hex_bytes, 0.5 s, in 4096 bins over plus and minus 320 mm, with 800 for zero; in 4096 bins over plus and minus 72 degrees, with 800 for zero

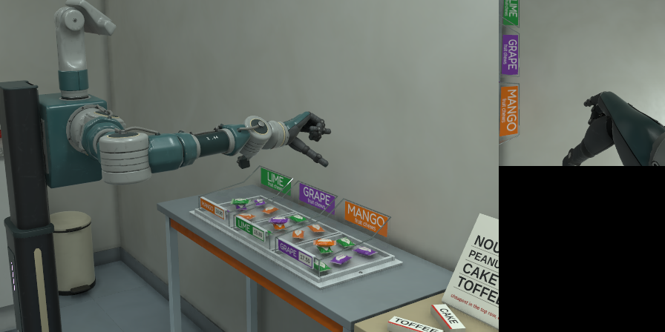R 181 393 1626, 88 47 10, 15 -47 87, 72, tips 15 -12 123, 15 106 124, 6 44 74, -10 40 66, -21 39 60. Base. Camera 713, 0 26 97, 100 1 0

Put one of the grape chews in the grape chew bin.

8EA7548DAAB09F5ABF404800800800800800800800800800800800800800800800800800800
